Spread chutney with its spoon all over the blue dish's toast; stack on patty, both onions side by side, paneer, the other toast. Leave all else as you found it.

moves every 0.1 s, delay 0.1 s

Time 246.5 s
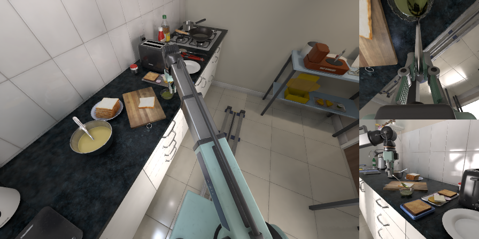C552 R489632414500600502594500535011e497582390

R504478505499502500500
R510466512498510500500
R515462518496520499500
R519468523494529499500
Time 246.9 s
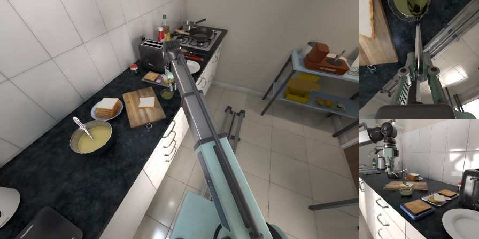C552 R491625416500600501596500529011e499573395

R520478525492535499500
R520488525491538500500
R520493525491540501500
R519497524491540502500
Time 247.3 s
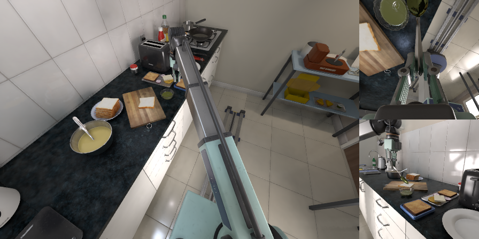C552 R498617425499600492599500489011e505568408

R519499524492540503500
R519499523493540504500
R519499524493540505500
R518499524493540506500
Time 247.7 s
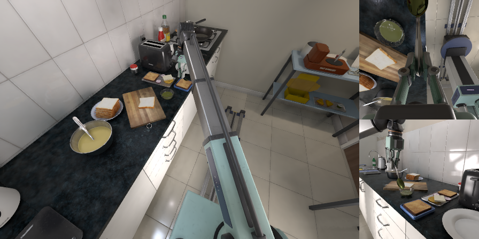C552 R504617433489598485584501445011e516568419

R518500525493539507500
R518499524494539507500
R519499524495540508500
R519499525496540508500
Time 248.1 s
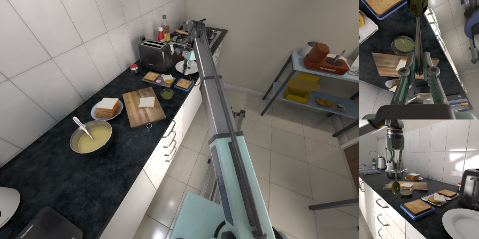C552 R510617441475596485550500414011e529569426

R519499525498540509500
R518499525499540509500
R518498525500540509500
R519498525501540509500
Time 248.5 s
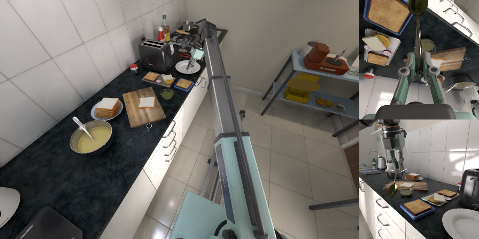C552 R516616450461592498506500400011e541571426

R519499525501539509500
R517499522502534507500
R513499518502527506500
R507499511502517503500
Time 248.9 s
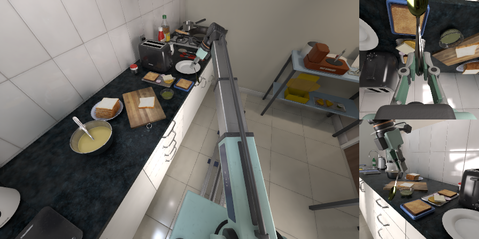C552 R522616458455588518463500407011e548573423

R504500505
hold
hold
hold
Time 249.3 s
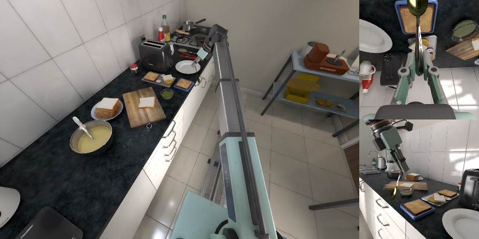C552 R524616460456587524453500412011e549573422

R493503498502500506500
R484507496506500512500
R474512494511500520500
R468515493514500525500
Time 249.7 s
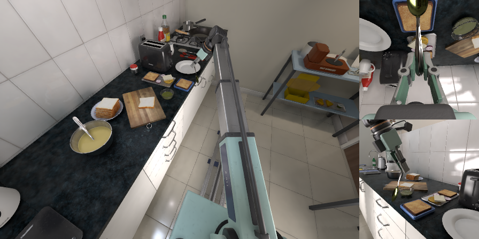C552 R521617459449582527453500412011e550579418

R471515493512500523500
R479515494509500517500
R487515495505500510500
R493515496
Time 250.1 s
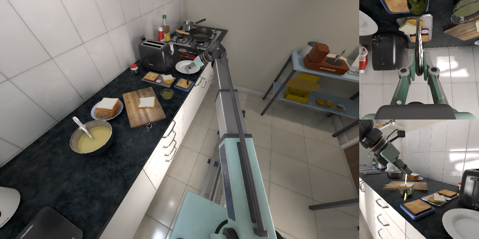C552 R512622457432563536453500412011e550592411

R497511498
hold
hold
hold
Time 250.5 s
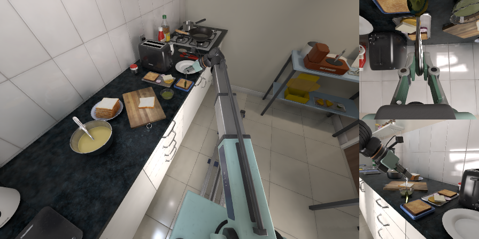C552 R511626456430561537453500412011e550595410

hold
hold
R500501500
hold
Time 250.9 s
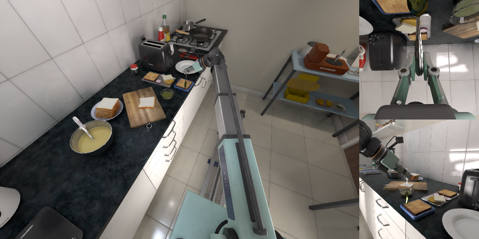C552 R511626456430561537453500412011e550595410

hold
hold
R500501500
R500502500
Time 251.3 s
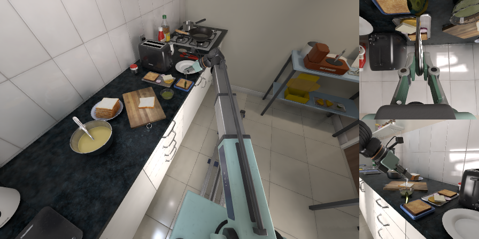C552 R511626456430561537453500412011e550595410

hold
hold
R505502509
R510502519
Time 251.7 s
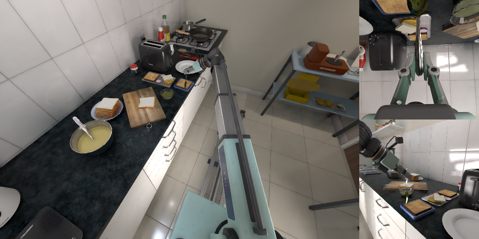C552 R511626456430561537453500412011e550596411

R519502536
R524502547
R525502547
R520502538
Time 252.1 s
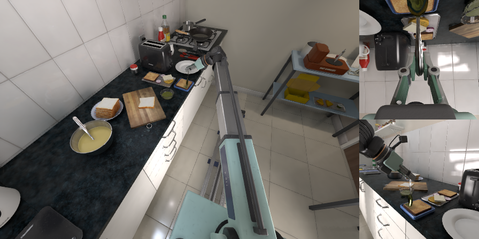C552 R515626465430561537453500412011e555596420

R508502515
R495502492
R483502469
R475502454
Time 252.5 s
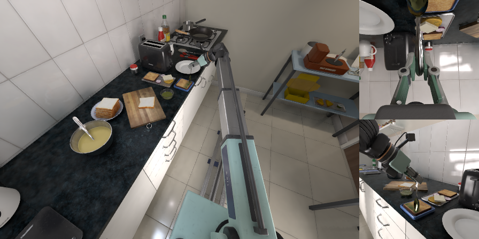C552 R519626472430561537453500412011e557595424

R475502453
R480502462
R493502486
R504502509
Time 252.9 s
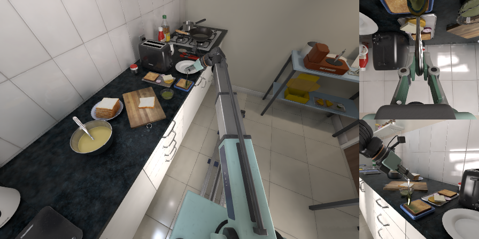C552 R512626458430561538453500412011e551596411

R517502533
R524502547
R525502547
R520502538
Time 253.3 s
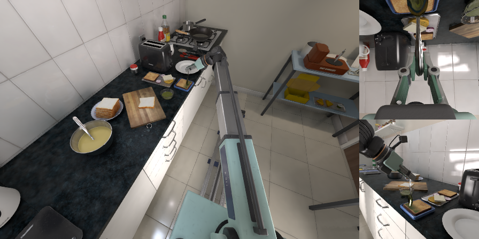C552 R517626467430561537453500411011e556595424

R508502515
R495502492
R483502468
R475502454
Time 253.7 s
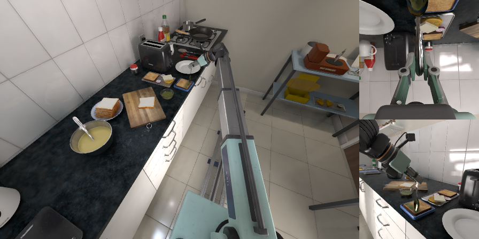C552 R519626472430561537453500412011e557595424

R475502453
R480502461
R488502476
hold
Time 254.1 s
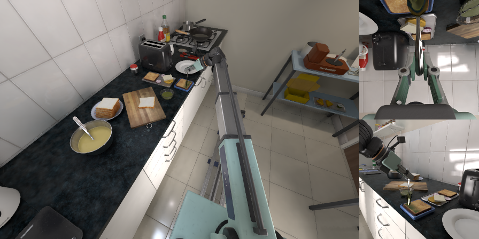C552 R512626457430561538453500412011e551596411

hold
hold
R499502500
hold
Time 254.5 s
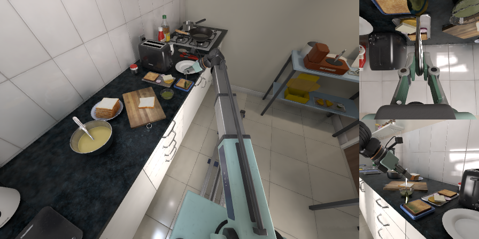C552 R511626456430561537453500412011e550596410

R499500500
R498497501
R491495505
R479496513
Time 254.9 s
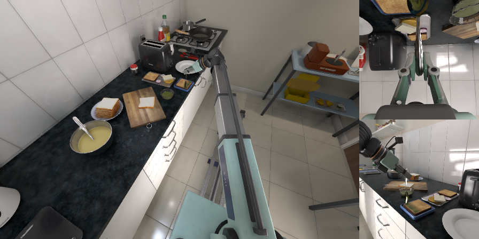C552 R510626456430561537453500412011e549595410

R475499515
R482505512
R494506510
R505505514
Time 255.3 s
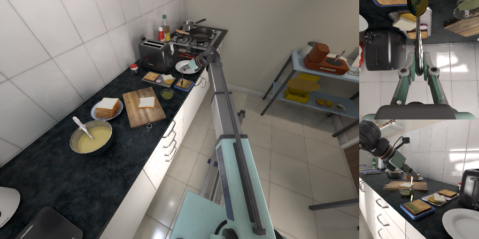C552 R504626460430561537453500412011e544595415

R514502527
R522502542
R525502548
R523502544
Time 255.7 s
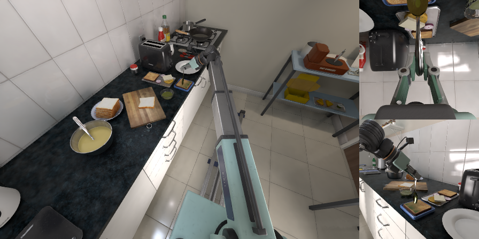C552 R508626469430561537453500412011e549595426

hold
R502502503
R489502479
R478502459
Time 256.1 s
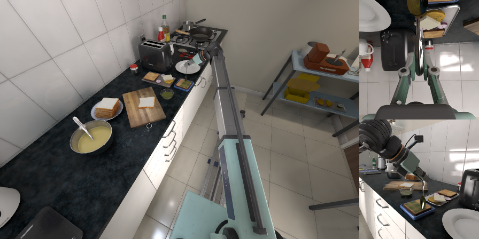C552 R512626477430561537453500412011e551595430

R475502452
R477502456
hold
R498502496
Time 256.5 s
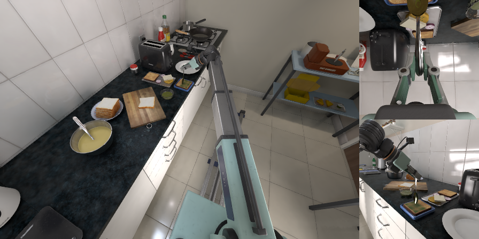C552 R505626463430561538453501412011e544596416

R511502521
R522502541
R525502548
R523502544
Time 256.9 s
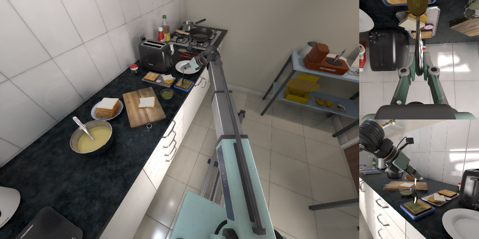C552 R508626469430561537453500412011e549595426

hold
R502502504
R489502479
R478502459
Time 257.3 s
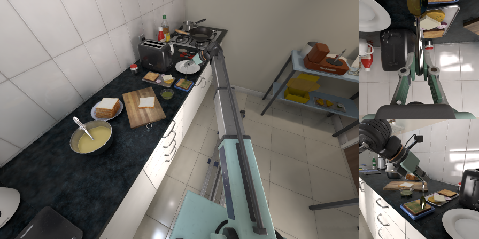C552 R512626477430561537453500412011e551595430

R475502452
R477502456
R484502468
hold
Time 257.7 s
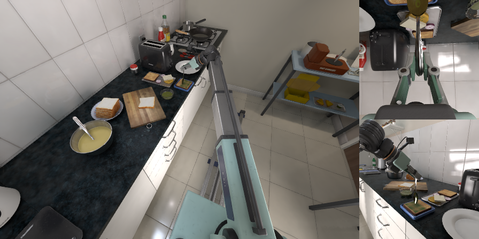C552 R505626463430561538453501412011e544596416

R496502493
R499502498
hold
hold
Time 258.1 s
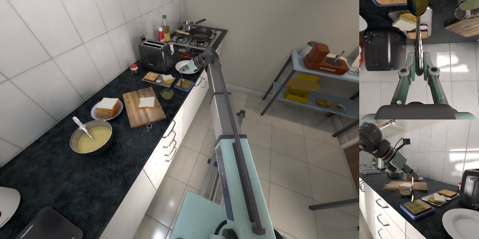C552 R503626460430561537453500412011e543596414

R499499500
R496496502
R485495509
R476496515
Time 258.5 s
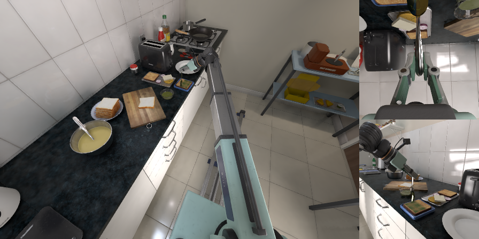C552 R502626460430561537453500412011e542595415

R478502514
R487506510
R500506511
R509503519
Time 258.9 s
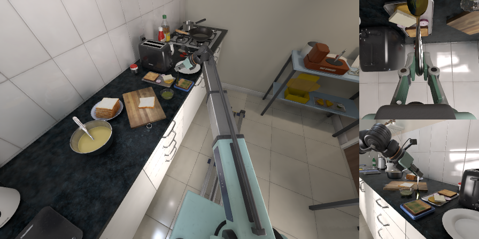C552 R496626464430561537453500412011e537595419

R519502534
R525502546
R525502547
R520502538
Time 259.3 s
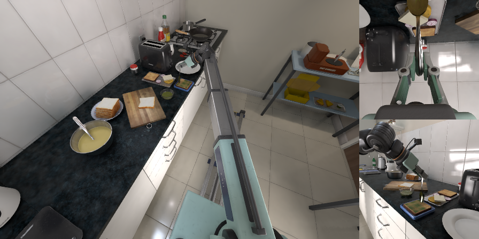C552 R502626475430561537453500412011e543595432

R508502515
R495502491
R483502468
R475502453
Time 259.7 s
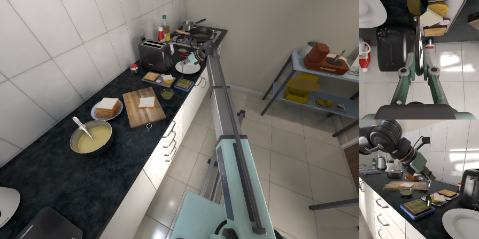C552 R504626480430561537453500412011e543595432

R475502453
R481502462
R492502485
R504502509
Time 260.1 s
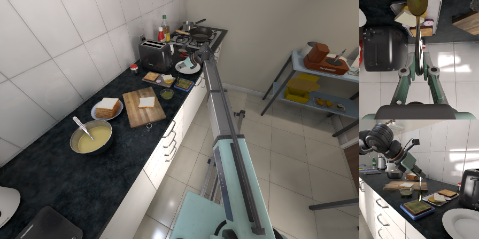C552 R497626466430561538453501412011e538596419

R517502532
R525502547
R525502547
R520502538
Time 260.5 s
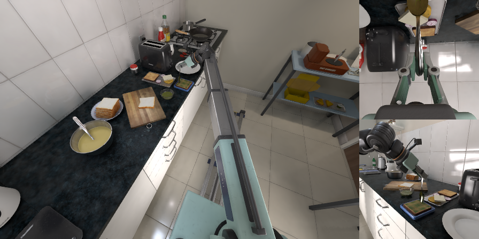C552 R502626475430561537453500412011e543595432

R508502515
R496502491
R483502468
R475502453
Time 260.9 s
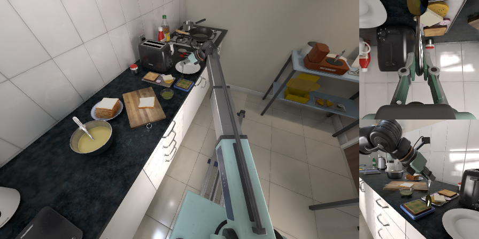C552 R504626480430561537453500412011e544595432

R475502453
R480501461
R489493475
R500484487498500498500
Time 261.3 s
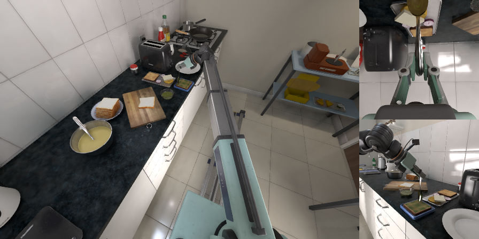C552 R497626465430561538453500412011e537595419

R522478493495500492500
R543479494492499485500
R558482493489499479500
R563484492488500477500
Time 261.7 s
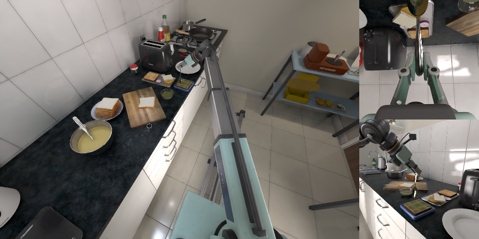C552 R505620462437570533453500411011e543583419

R555486493489500480500
R542490494492500485500
R524494497495500491500
R511498498
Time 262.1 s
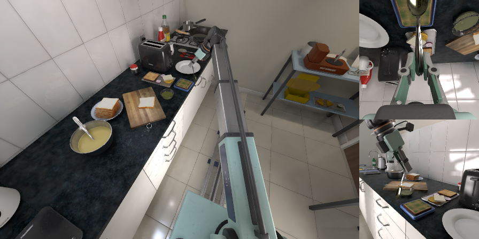C552 R522615460453585524454500411011e549573422

hold
hold
hold
R496501495499493498500
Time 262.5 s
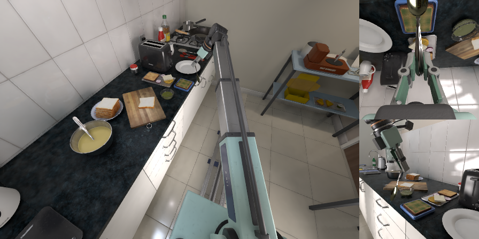C552 R524615460456587523453500412011e549572422

R491502489498485495500
R485502481497474492500
R481503476497467490500
R479503473498462489500
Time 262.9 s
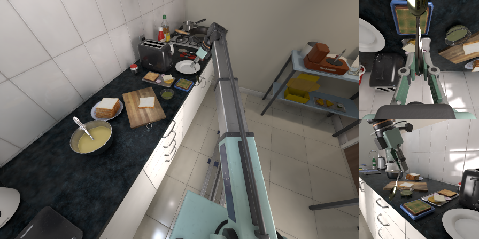C552 R521616456458590513471500404011e544571425

R478503471499460488500
R478503471500459487500
R478503471502459487500
R478503472503459488500
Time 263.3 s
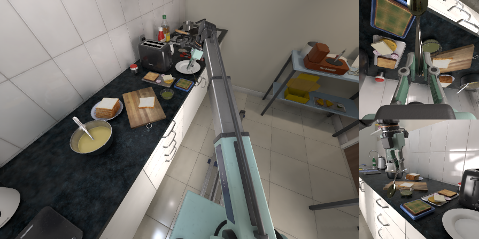C552 R513617446469595495517501402011e531569425

R478503472505459488500
R478503472506459489500
R478503472507459490500
R478503473508459491500
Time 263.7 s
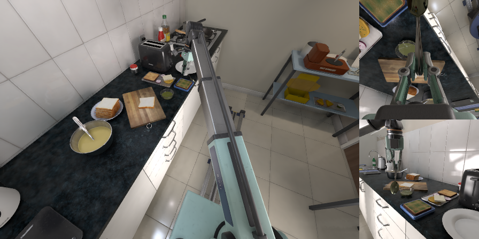C552 R506618437487599490561500421011e516569417

R477503473510460492500
R477503473511460493500
R477503473512460494500
R477503474512459496500
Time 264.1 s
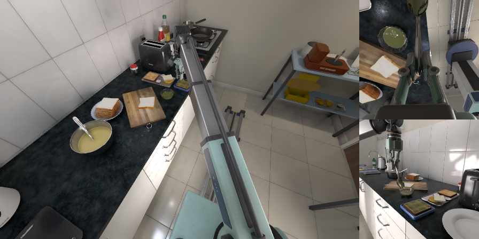C552 R498619427499600498590500457011e503570403

R477502474512459497500
R477502474512459499500
R477502474512461501500
R480502477511466502500
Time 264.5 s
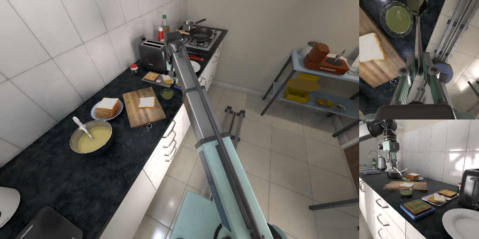C552 R490620419499599513600500504011e498571387

R484502482509473502500
R490501489505483501500
R495501495
hold
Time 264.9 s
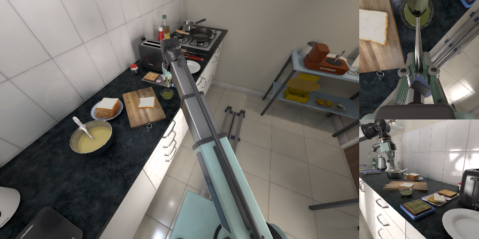C552 R485620413493598521595500532011e497573379

hold
hold
R500513500
R500528500
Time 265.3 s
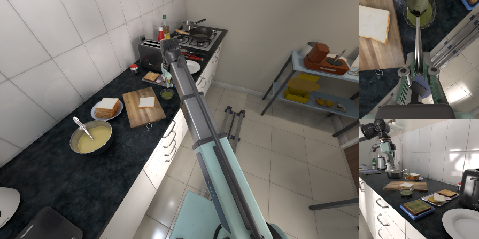C552 R485620413492598521594500534011e497573379

R500548500
R500559500
R501558499
R500548499
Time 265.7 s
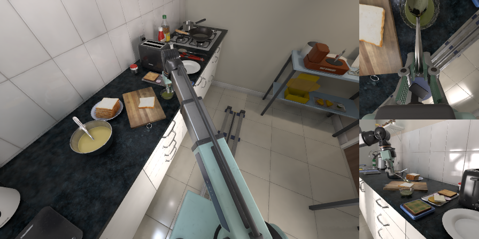C552 R485636413493598521594500534011e497589378

R500535499
R500524500
R500514500
R500506500
